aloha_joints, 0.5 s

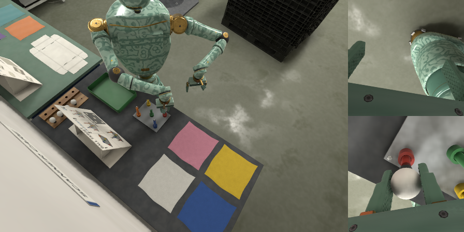R joints 81 -10 -99 60 109 -93 100, 460 97 95, -1 0 -100, 0 -100 0, 35. L joints 28 74 -45 128 95 -99 79, 322 340 100, 0 0 -100, 0 -100 0, 110. Torso joints 368. Base. Camera 1107 8 1227, -46 11 -88, 16 99 4
[0.491, 1.293, -0.790, 2.234, 1.664, -1.736, 1.384, 1.00, 1.422, -0.169, -1.725, 1.053, 1.906, -1.625, 1.741, 0.32, 0.368, 0.000, 0.000, 0.000]

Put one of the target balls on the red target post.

[0.491, 1.292, -0.790, 2.235, 1.664, -1.736, 1.385, 1.00, 1.400, -0.174, -1.732, 1.035, 1.878, -1.604, 1.726, 0.00, 0.368, 0.000, 0.000, 0.000]
